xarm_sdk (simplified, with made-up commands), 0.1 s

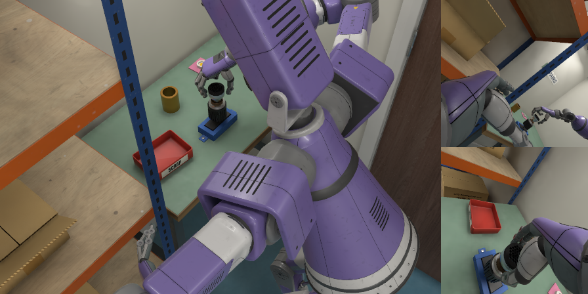R 432 -268 152, 0 0 -100, 85 53 0, 55, tips 15 11 125, 24 81 125, 6 81 126, -10 40 67. L 230 243 230, 4 -100 -3, -100 -4 -8, 96, tips 15 12 123, 21 -106 124, 4 -106 125, -13 -107 122. Base. Camera -139 626 1170, 34 -54 -77, -86 -50 -3
right.set_servo_cartesian([431.7, -268.0, 152.4, -179.9, 0.1, 122.3])
right.set_gripper_position(485)
right.move_thumb(15.3, 11.2, 124.6)
right.move_index(24.0, 81.0, 125.4)
right.move_middle(5.9, 81.0, 125.9)
right.move_ring(-9.9, 40.4, 66.5)
left.set_servo_cartesian([229.8, 242.7, 230.3, -112.4, -85.2, -155.5])
left.set_gripper_position(850)
left.move_thumb(15.1, 12.0, 123.1)
left.move_index(21.1, -105.7, 124.2)
left.move_middle(4.0, -106.2, 125.3)
left.move_ring(-12.5, -106.9, 121.5)
base.move(0.0, 0.0, 0.0)

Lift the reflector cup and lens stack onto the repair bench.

right.set_gripper_position(408)
right.move_thumb(15.3, 14.3, 124.6)
right.move_index(24.0, 76.0, 125.4)
right.move_middle(5.9, 75.0, 124.9)
right.move_ring(-9.9, 40.4, 65.9)
base.move(0.1, 0.0, 0.0)
